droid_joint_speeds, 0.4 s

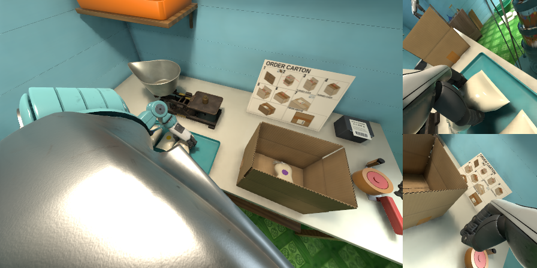R joints 57 44 -42 82 79 -72 -29, 556 -265 239, 0 0 -100, 63 78 0, 0, tips 13 39 123, 22 48 125, 4 50 125. L joints -24 22 29 114 67 -87 -77, 245 358 57, 3 2 -100, -45 89 0, 45, tips 16 -18 124, 21 -77 125, 4 -79 125. Torso joints 396. Base. Head 49 56. Camera 88 53 641, 37 42 -83, 75 -66 0

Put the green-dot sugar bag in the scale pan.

[0.00, 0.00, 0.00, -0.01, 0.00, 0.01, -0.01, 1.00, 0.000, 0.000, 0.000, 0.000, 0.000, 0.000, 0.000, 0.000, 0.000, 0.05, 0.04, 0.58, 0.44, 0.13, -0.18, 0.86, 0.73, -0.002, -0.004, -0.003, 0.002, 0.004, -0.002, 0.000, 0.007, -0.004, 0.003, 0.000, 0.000, 0.000, 0.00, 0.00]
